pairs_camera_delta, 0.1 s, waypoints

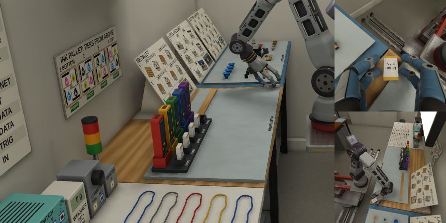R 487 -141 2270, 67 66 34, 39 9 -92, 46, tips 18 -31 146, 18 31 146, -18 31 146, -18 -31 147. Base. Camera 1506, -11 -94 -33

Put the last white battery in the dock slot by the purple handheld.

position x=+0 y=+1 z=+0 rotation rx=+0.0 ry=-0.1 rz=+0.0 grip=-1 thumb thumb_x=+0 thumb_y=+0 thumb_z=+0 index index_x=+0 index_y=+0 index_z=+0 middle middle_x=+0 middle_y=+0 middle_z=+0 ring ring_x=+0 ring_y=+0 ring_z=-1 | base forward=+0 left=+1 turn_left=+0.0
